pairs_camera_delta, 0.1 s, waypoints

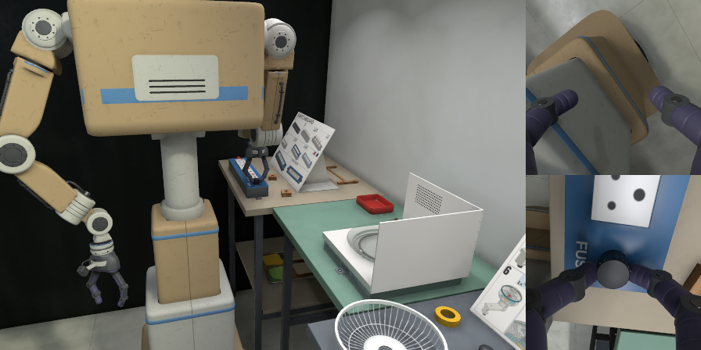R -27 17 1512, -2 94 34, 93 -10 35, 21, tips 0 -19 145, 0 18 147. L -438 358 1061, 6 98 18, -95 0 30, 58, tips 0 38 146, 0 -37 147. Base. Camera 1454, 1 -94 -34

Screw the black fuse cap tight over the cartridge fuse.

R: position x=-1 y=-1 z=-2 rotation rx=-1.1 ry=+38.5 rz=+13.7 grip=-17 thumb thumb_x=+0 thumb_y=+11 thumb_z=-5 index index_x=+0 index_y=-23 index_z=-11 | L: position x=-1 y=+0 z=+0 rotation rx=+0.0 ry=+0.0 rz=+0.1 grip=+1 thumb thumb_x=+0 thumb_y=+1 thumb_z=+0 index index_x=+0 index_y=-1 index_z=+0 | base forward=-1 left=+0 turn_left=+0.0
